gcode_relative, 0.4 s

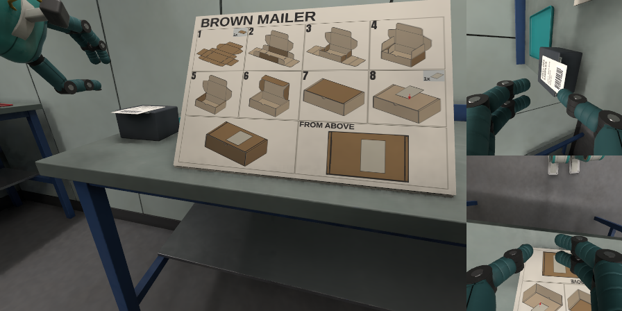R 359 -222 176, 0 2 -100, 1 100 2, 26, tips 0 -22 145, 12 21 147, -12 21 147. L 557 276 164, 88 -13 -46, -45 6 -89, 32, tips 0 25 145, 12 -25 146, -12 -25 147. Base. Head 4 22. Camera 196 5 153, 92 6 -38, 6 -100 0

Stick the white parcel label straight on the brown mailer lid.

T1 G91 G1 X0.0 Y0.0 Z0.0 A0.0 B0.0 C0.0 S26.0
T2 G91 G1 X32.2 Y14.6 Z-54.0 A-1.8 B-10.1 C-1.0 S29.0
T2 M100 (thumb) 0.0 2.1 1.1
T2 M100 (index) 0.0 -0.2 1.1
T2 M100 (middle) 0.0 -1.2 1.1
